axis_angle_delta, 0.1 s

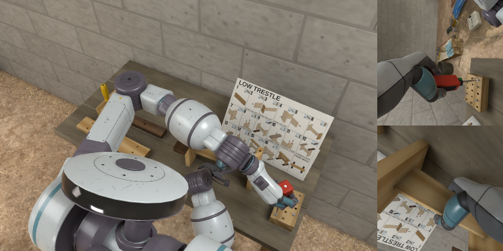R 676 20 98, 98 8 16, 16 2 -99, 25, tips 22 28 150, 30 81 151, 7 66 151. L 514 -261 232, 57 -39 -72, 57 82 1, 35, tips 20 -30 153, 29 -85 154, 5 -85 154. Base. Camera -73 -300 1222, 53 36 -77, 51 -86 -4

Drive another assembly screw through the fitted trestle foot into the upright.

right position: 0.0 0.0 0.1; rotation: -0.97 0.24 0.09 0.5; gripper: 1.0; thumb: 0.4 4.3 -1.4; index: 0.0 -1.6 -0.3; middle: 0.0 -1.0 -0.4
left position: 0.0 0.0 -0.1; rotation: 0.73 0.69 -0.01 0.1; gripper: 2.0; thumb: 0.6 -5.0 -2.1; index: 0.1 3.3 -1.2; middle: 0.1 1.8 -0.7
